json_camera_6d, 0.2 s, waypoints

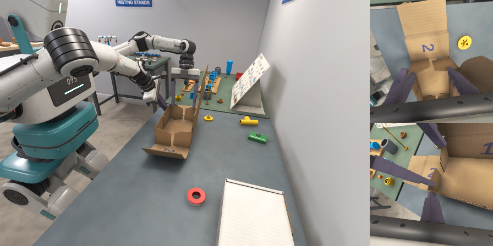R -94 -72 877, 36 52 78, -3 84 -54, 0. L -7 -93 850, -7 97 24, 98 11 -15, 93. Base. Camera 1255, 3 -86 -52
{"right": {"position": [-0.094, -0.072, 0.877], "rotation": [0.932, -0.171, -0.319, -0.032, 0.839, -0.543], "gripper": 0.000}, "left": {"position": [-0.007, -0.093, 0.850], "rotation": [0.176, -0.221, 0.959, 0.982, 0.111, -0.155], "gripper": 0.093}, "base": [0.000, 0.000, 0.000]}

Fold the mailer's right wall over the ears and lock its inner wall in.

{"right": {"position": [-0.102, -0.071, 0.872], "rotation": [0.932, -0.169, -0.320, -0.033, 0.841, -0.540], "gripper": 0.000}, "left": {"position": [-0.010, -0.082, 0.858], "rotation": [0.173, -0.232, 0.957, 0.981, 0.123, -0.148], "gripper": 0.094}, "base": [0.000, 0.000, 0.000]}
